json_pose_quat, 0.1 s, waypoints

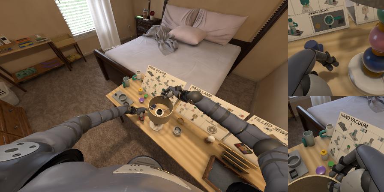R 546 -47 326, -5 65 -76, 100 9 1, 6, tips 14 35 125, 21 56 126, 4 55 125, -13 52 122, -27 52 109. L 494 55 65, -25 -44 -86, -88 48 1, 73, tips 15 -4 125, 24 -92 126, 6 -92 126, -10 -41 65, -21 -39 59. Base. Camera 123 13 856, 60 10 -79, 16 -99 0
{"right": {"position": [0.546, -0.047, 0.326], "rotation": [0.252, -0.632, -0.694, -0.236], "gripper": 0.006, "thumb": [0.014, 0.035, 0.125], "index": [0.021, 0.056, 0.126], "middle": [0.004, 0.055, 0.125], "ring": [-0.013, 0.052, 0.122], "little": [-0.027, 0.052, 0.109]}, "left": {"position": [0.494, 0.055, 0.065], "rotation": [0.226, 0.496, -0.829, 0.128], "gripper": 0.073, "thumb": [0.015, -0.004, 0.125], "index": [0.024, -0.092, 0.126], "middle": [0.006, -0.092, 0.126], "ring": [-0.010, -0.041, 0.065], "little": [-0.021, -0.039, 0.059]}, "base": [0.000, 0.000, 0.000]}

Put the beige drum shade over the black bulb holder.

{"right": {"position": [0.537, -0.073, 0.353], "rotation": [0.263, -0.656, -0.664, -0.246], "gripper": 0.024, "thumb": [0.015, 0.025, 0.124], "index": [0.021, 0.065, 0.125], "middle": [0.004, 0.065, 0.125], "ring": [-0.013, 0.067, 0.122], "little": [-0.028, 0.067, 0.109]}, "left": {"position": [0.498, 0.079, 0.066], "rotation": [0.132, 0.485, -0.862, 0.064], "gripper": 0.070, "thumb": [0.015, -0.006, 0.125], "index": [0.024, -0.091, 0.125], "middle": [0.006, -0.089, 0.126], "little": [-0.021, -0.039, 0.060]}}
